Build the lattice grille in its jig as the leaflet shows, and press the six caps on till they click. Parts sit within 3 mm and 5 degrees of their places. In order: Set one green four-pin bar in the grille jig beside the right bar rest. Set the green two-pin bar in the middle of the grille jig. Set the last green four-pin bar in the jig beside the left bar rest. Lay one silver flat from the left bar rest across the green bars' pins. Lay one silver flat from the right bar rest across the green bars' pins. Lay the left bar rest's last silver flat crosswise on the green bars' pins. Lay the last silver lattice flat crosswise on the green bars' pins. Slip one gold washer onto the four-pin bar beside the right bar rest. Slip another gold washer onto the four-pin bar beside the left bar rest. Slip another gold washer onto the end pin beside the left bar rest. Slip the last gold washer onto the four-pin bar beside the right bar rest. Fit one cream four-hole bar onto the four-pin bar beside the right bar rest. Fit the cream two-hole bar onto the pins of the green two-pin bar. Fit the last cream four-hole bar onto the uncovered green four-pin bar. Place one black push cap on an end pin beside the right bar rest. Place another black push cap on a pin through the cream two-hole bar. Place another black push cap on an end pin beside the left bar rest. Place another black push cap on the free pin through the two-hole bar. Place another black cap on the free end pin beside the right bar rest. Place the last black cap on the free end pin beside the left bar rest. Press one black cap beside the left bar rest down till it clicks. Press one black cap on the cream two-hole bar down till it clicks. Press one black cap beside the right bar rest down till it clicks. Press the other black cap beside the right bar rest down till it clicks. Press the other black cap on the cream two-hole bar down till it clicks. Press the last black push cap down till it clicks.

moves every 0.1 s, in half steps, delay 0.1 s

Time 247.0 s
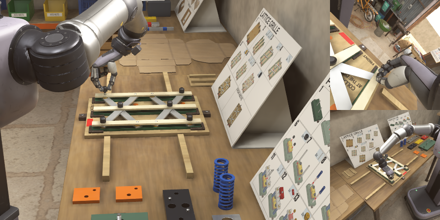C524 R457642620501599490400500492009t513526604i521548605m506549605r492536549e473569563

R499510499
hold
hold
hold
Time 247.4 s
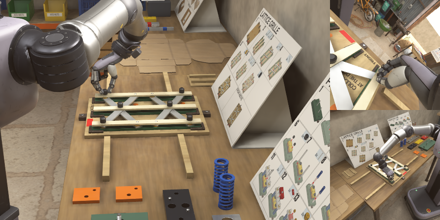C524 R457644620501599490400500492009t513526604i521548605m506549605r492536549e473571563

Rt500505499i499497499m500498499
Rt500502500i500499500m500499500
Rt500499500i500501500m500501500
Rt500498500i500502500m500502500
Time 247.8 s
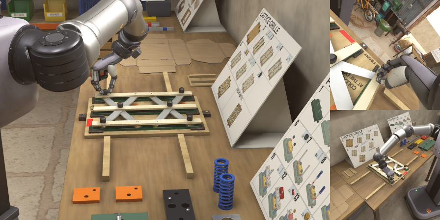C524 R457644620501599490400500492010t513526604i521548606m506549605r492536549e473571563

Rt500497500i500504500m500504500
Rt500496500i500505500m500505500
Rt500496500i500508500m500507500r500499503
Rt500498500r500499504
